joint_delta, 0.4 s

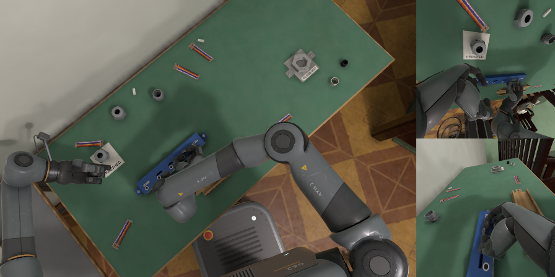R joints 83 9 -97 86 -136 99 18, 480 78 26, 66 25 -71, 19 -97 -16, 7, tips 17 28 108, 25 61 110, 6 44 68, -13 41 60. L joints 45 73 -66 61 -41 96 -125, 491 300 134, -40 -92 -1, 1 -2 100, 16, tips 17 -24 107, 26 -68 109, 6 -44 75, -13 -41 66. Torso joints 622. Camera 319 43 1057, 17 -5 -98, -34 -94 -1

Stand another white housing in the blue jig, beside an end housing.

R497493495493495500504493t501503498i500496498m500500500r500500500 L500500500500500500500501t500500500i500500499m500500499r500500500
